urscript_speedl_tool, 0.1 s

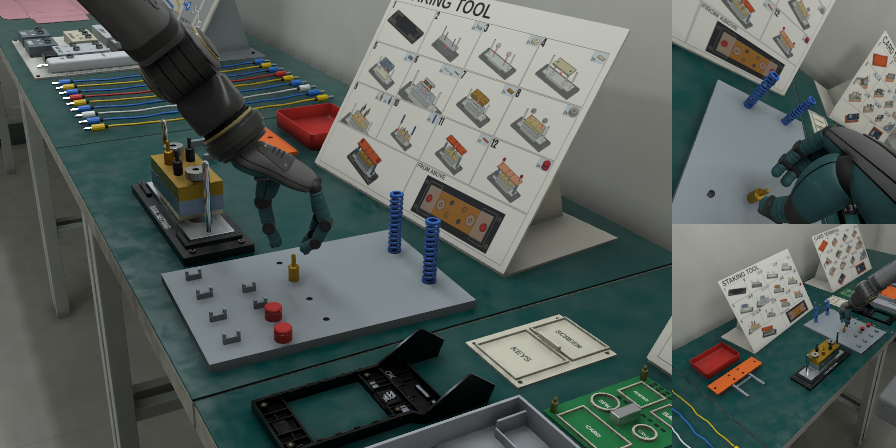R -45 374 764, 0 100 1, 99 0 -15, 21, tips 12 23 105, 18 56 105, 3 56 105. Base. Camera 434, 0 42 91, 100 -1 0

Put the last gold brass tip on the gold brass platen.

speedl(in_tool([-0.002, -0.001, 0.074, 0.00, 0.00, 0.00]), a=5)
rq_move(189)
set_thumb([0.000, 0.000, 0.000])
set_index([0.000, 0.000, 0.000])
set_middle([0.000, 0.000, 0.000])
set_base([0.000, 0.000, 0.00])
